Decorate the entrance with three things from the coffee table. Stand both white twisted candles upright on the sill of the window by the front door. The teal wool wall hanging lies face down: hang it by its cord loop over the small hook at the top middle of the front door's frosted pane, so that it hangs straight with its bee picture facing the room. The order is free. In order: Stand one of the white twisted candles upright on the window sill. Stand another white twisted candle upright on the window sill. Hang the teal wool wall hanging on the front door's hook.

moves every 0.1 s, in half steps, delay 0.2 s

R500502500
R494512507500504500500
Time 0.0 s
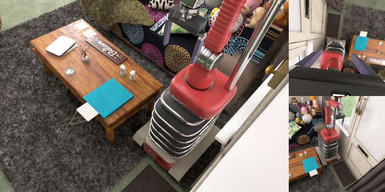C553 R543654422500600500429500571128

R484530519500508500495
R472552533498514501500
R462570545499520503492
R456580552499524503500
R452584553499524503497
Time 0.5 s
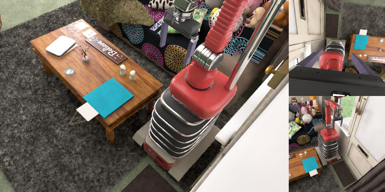C553 R539662427500600499435500576120

R453584555500524504500
R456584556501524504500
R456584558501524504500
R458584557500526504494
R463584560500526504500
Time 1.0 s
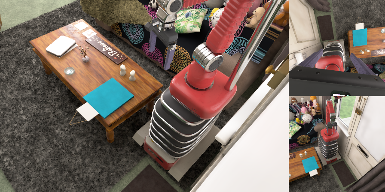C553 R526685442498600499454500589117

R469584562501524504500
R472586565501524504500
R475586566501524504496
R480584568501524504500
R484584569501524502500
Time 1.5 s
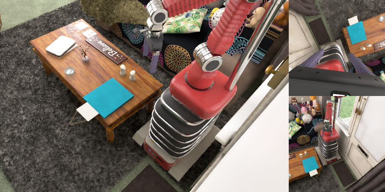C553 R517708459496600499476500597107

R488584572501524502500
R492584572501524504496
R495584573503524503500
R496584572503522503500
R496582572503522503500
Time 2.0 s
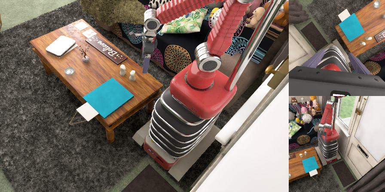C553 R514730478494600499499501600103

R495582573501524504496
R495582573501524504500
R497582574503522501500
R495584573503522501500
R492584572503520503496
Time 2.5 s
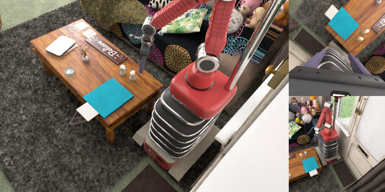C553 R513752498493600501520501598099

R492584572503520503500
R490584573503520503500
R490584573503518503500
R489584571503518501496
R487586570503516501500
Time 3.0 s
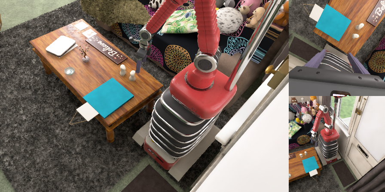C553 R511775517492600503538501592095

R487586570503516503497
R485586571503514503500
R483586571503514503500
R482588569503514503500
R482588569503512503495
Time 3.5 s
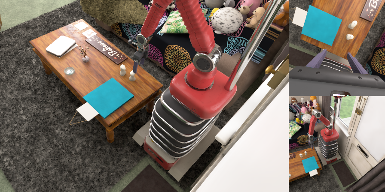C553 R508798536491599505551500586088

R482588568503512501500
R482586568503512501500
R482586569503512503500
R482588569503510503496
R485576560501510504500
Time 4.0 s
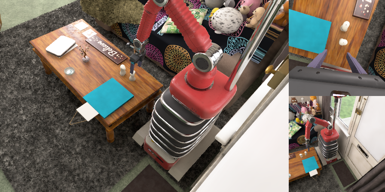C553 R504821555491599507561500579083

R488558546501508502500
R491536527503504501500
R497516510
hold
hold
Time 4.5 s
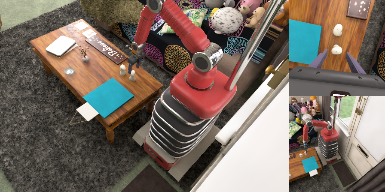C553 R501836566490599509567500575079

R498504501
R497518503
R496536506
R496554506
R494566507
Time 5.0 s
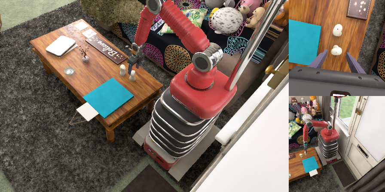C553 R501839567490599509567500575079

R496568506
R496562506
R497550503
R498538501
R498520501
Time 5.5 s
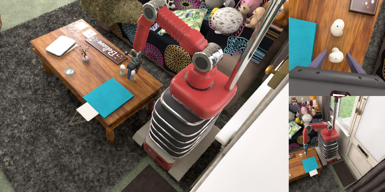C553 R500855568490599509567500575079

hold
hold
hold
R500502500500502500460
R500502500500502500460
R500502500500500500460
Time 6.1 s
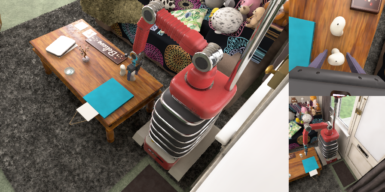C553 R500859568490599509567500574079

hold
R500502500500500500460
R500502500500500500460
R500502500500500500460
hold
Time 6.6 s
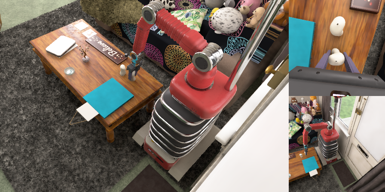C553 R500859568490599509567500574049

hold
hold
R500498500
R500480500
R500454500
R500426496
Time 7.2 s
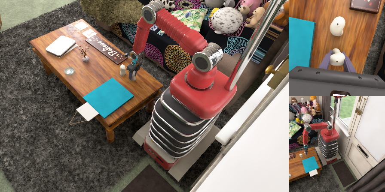C553 R500858568490599509567500574041

R499406487500498500500
R498408462500492500500
R496422437497488499500
R494436419497484499500
R493446406499482498500
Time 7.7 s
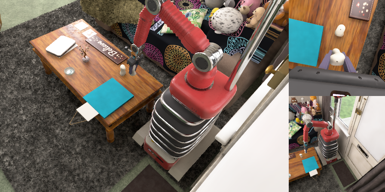C553 R499836563489599510564500577041

R494452403500482500500
R492452404500480500500
R491452402499478498500
R491452402499478498500
R493452402500478500500
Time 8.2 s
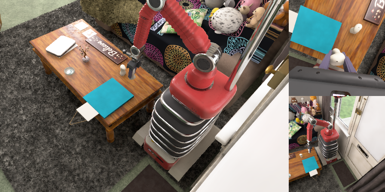C553 R498821538487599507550500587041

R492452400500478500500
R491452400499476498500
R491452402499476498500
R495452401498474501500
R497452400498474501500
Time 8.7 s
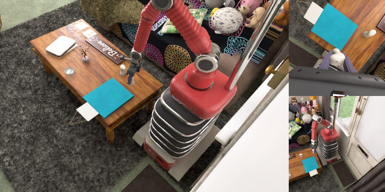C553 R495807512487599505530500595041

R501450400499474498500
R507450403499474498500
R512450405498474501500
R518450405498474501500
R523450407497474499500
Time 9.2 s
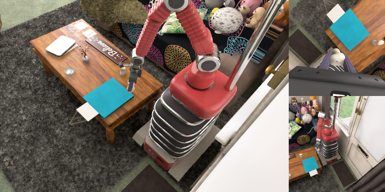C553 R496793485486599502506499600041

R530450408499474498500
R537450410499472498500
R543450412497472499500
R546450415497472499500
R552452419497472499500
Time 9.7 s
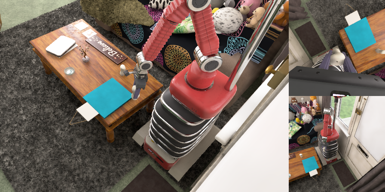C553 R504778461486599498481499598041

R556454420497470499500
R559454421497470499500
R560452423499470498500
R562454424499468498500
R566454427497468499500
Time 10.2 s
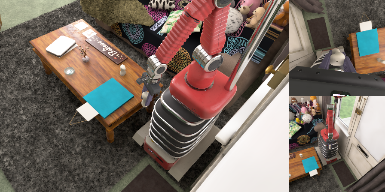C553 R519765439487599494456499590041

R570456431497468497500
R575456434499466496500
R578458437499466498500
R585460443499466498500
R589462447499464496500
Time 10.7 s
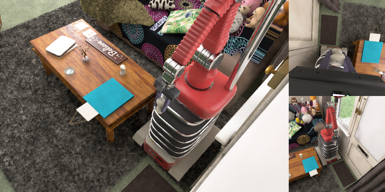C553 R539752420489599491431499572041

R591464453499464496500
R595466458499464496500
R598470465499462498500
R600472471499462498500
R600474475499462496500
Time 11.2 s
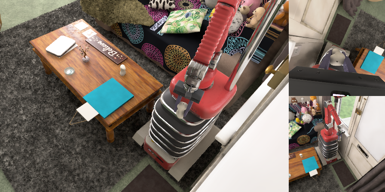C553 R561742408492599488413499548041

R601474477499462496500
R600476480500462496500
R601478484501462497500
R601480488499462498500
R603482494499462496500
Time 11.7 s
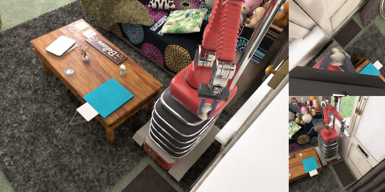C553 R591734401497599486401499511041

R602484502500462496500
R601488511501462497500
R601492520501462497500
R599494527501462497500
R596498535501462497500
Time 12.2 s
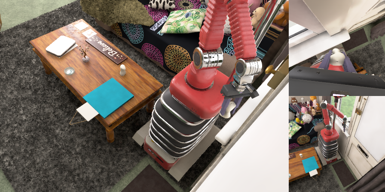C553 R619730403502599486403498476041

R594500542501462497500
R595502544501462497500
R592504543501462497500
R576520534501468497500
R556536523501478497500
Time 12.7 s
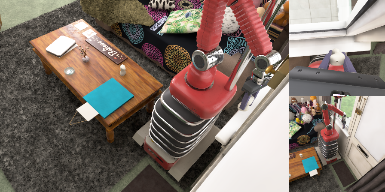C553 R644730413506599488417498444041

R532540511
R513534501501496497500
R504520499
hold
hold
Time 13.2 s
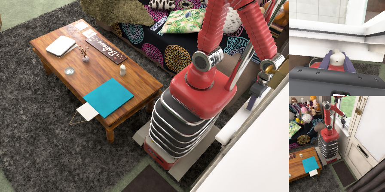C553 R655738418509599490426500432041

hold
hold
hold
hold
R499504498
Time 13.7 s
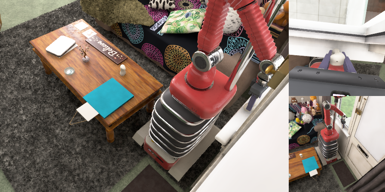C553 R655738418509599490426500432041

hold
R500502500
hold
hold
R500506500
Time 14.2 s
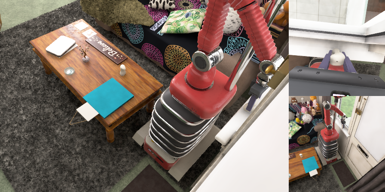C553 R655738418509599490426500432041

R500512500
R500514500
R500512500
R500502500
hold
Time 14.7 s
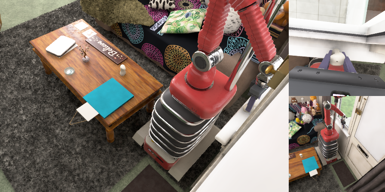C553 R655740418509599490426500432041

hold
hold
hold
hold
R500502500500500500521
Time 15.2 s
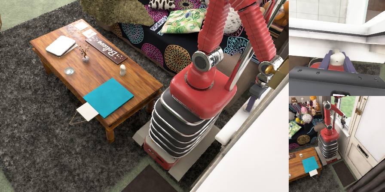C553 R655740418509599490426500432041

hold
hold
hold
hold
hold
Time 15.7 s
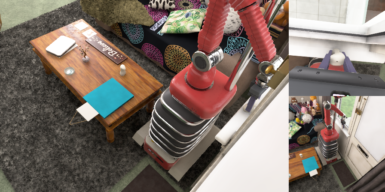C553 R655740418509599490426500432041

hold
hold
hold
hold
hold
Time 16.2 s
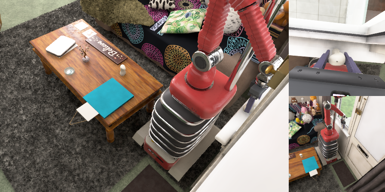C553 R655740418509599490426500432062

hold
R493482509
R484460519
R474434527
R468418532500502500500
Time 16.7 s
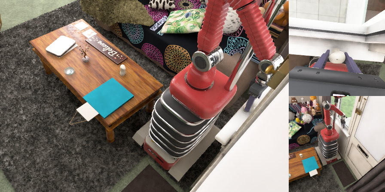C553 R654737419509599490426500432062

R456416524500504500500
R443428508501508502506
R432460475501518502500
R424492444501524504512
R417510427501528504500
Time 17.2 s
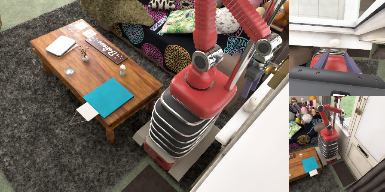C553 R642716423509599488423500436062

R415514426500528504517
R411518434498528505500
R408520442498530505500
R404524452497530503500
R399528463497530503500
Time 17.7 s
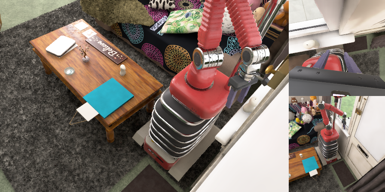C553 R619719406505599488409499458066

R395534475500530504500
R395536484500528504500
R395538490500528504500
R395538495500528504500
R393540497500528504500
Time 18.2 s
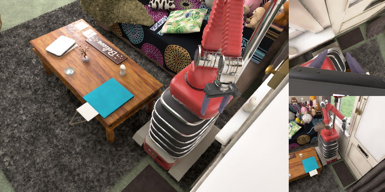C553 R594725398501599487402498481079

R393540497500528504500
R394540499500528504500
R396540503501528504500
R396540509501528504500
R396542515500528504500
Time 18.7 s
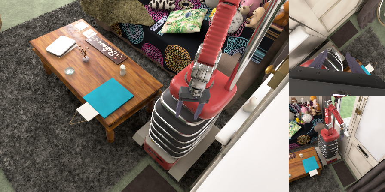C553 R563736398496599487400497510079

R399544523499530503500
R402546530501530502500
R406546539501530504500
R409546547501530504500
R414546555501530504500
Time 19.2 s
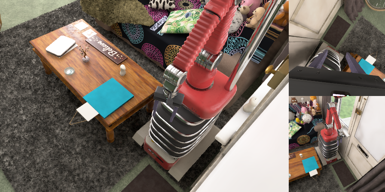C553 R536747404493599489407497536079

R419548562501530502500
R424548569501530502500
R428548574501528504500
R431546577501528504500
R432546579501528502500
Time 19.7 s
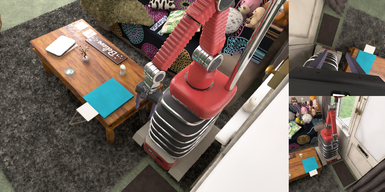C553 R514759420490599492420497560079

R435546580501528502500
R437546581503528501500
R438546583503528501500
R438548583501528502500
R443548585501528502500
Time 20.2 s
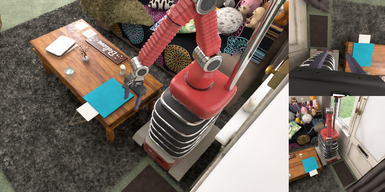C553 R498770439488599494436497577079

R447548588501528502500
R453548592503528501500
R457550592503528501500
R464550594501528502500
R472550597501530502500
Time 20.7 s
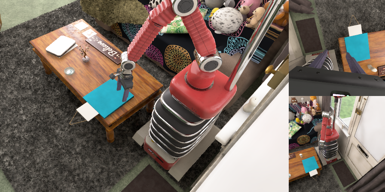C553 R483782462487599497458497591079

R479550599501530502500
R484552601501528502500
R490550601501528502500
R497550600503528501500
R502550603502528499500
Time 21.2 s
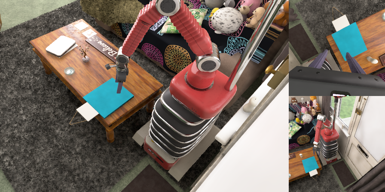C553 R476796491486599500486498599079

R505550604500528500500
R506548603501528502500
R508548600501526502500
R508548600500526500500
R508548600502528499500
